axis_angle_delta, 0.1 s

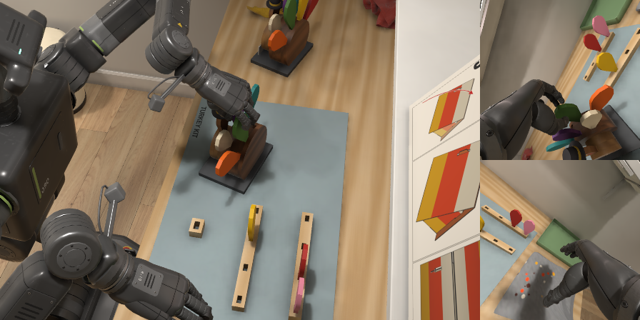R 464 -301 292, 0 0 -100, 100 0 0, 96, tips 15 -12 123, 21 106 124, 4 106 125, -13 107 122, -28 104 102. L 482 157 241, 19 29 -94, -94 33 -9, 28, tips 14 -26 124, 22 -69 125, 5 -69 125, -10 -40 66, -21 -39 60. Base. Camera 634 -600 1073, -12 61 -78, 98 19 0

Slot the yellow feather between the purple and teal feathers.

right position: 0.0 0.0 0.0
left position: -1.5 -3.9 2.6; rotation: -0.32 0.39 0.86 3.2; gripper: 3.0; thumb: 0.0 0.1 0.0; index: 0.1 -0.1 0.0; middle: 0.0 0.0 0.0; ring: 0.0 0.0 0.0; little: 0.0 0.0 0.1
base: 0.0 0.0 0.0
